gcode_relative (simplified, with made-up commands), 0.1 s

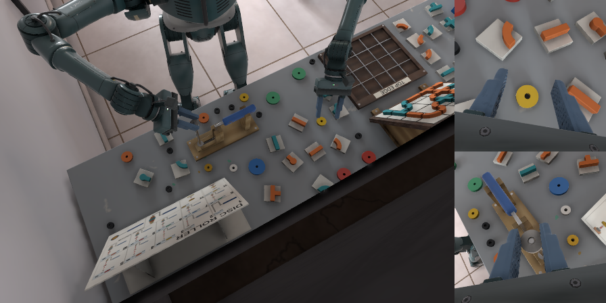R 511 -104 210, 11 69 -71, 99 -17 -1, 24. L 514 347 63, 68 -20 -71, -27 -96 1, 54. Base. Camera 897 -70 981, -34 5 -94, 21 98 -2

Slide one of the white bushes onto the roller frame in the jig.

T1 G91 G1 X-0.1 Y0.0 Z-8.1 A0.0 B0.0 C0.0 S15.1
T2 G91 G1 X-0.6 Y-0.8 Z-2.0
